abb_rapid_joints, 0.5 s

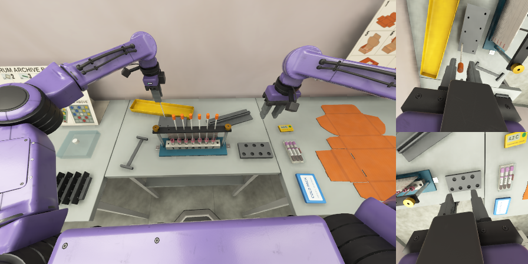R joints 140 57 41 108 -39 -95 66, 478 -296 222, 0 0 -100, 0 -100 0, 37. L joints 105 24 74 67 -40 -105 -18, 613 148 207, 0 0 -100, -100 2 0, 25. Torso joints 806. Base. Head -3 56. Camera 121 -3 649, 56 -3 -83, -5 -100 0
T_ROB_R: MoveAbsJ [140.2,56.9,41.3,108.2,-38.9,-94.7,66.4], vmax, fine, tool0;
T_ROB_R: g_MoveTo 36.7;
T_ROB_L: MoveAbsJ [105.5,24.3,73.5,66.7,-40.1,-105.1,-18.4], vmax, fine, tool0;
T_ROB_L: g_MoveTo 24.8;
Set_torso [805.5];
Set_base [0.0,0.0,0.0];
Set_head [-2.7,56.1];

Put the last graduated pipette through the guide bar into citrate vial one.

T_ROB_L: MoveAbsJ [105.2,24.3,73.4,66.6,-40.4,-104.7,-18.7], vmax, fine, tool0;
T_ROB_L: g_MoveTo 7.8;
Set_base [0.1,0.0,0.0];
Set_head [-2.7,56.0];
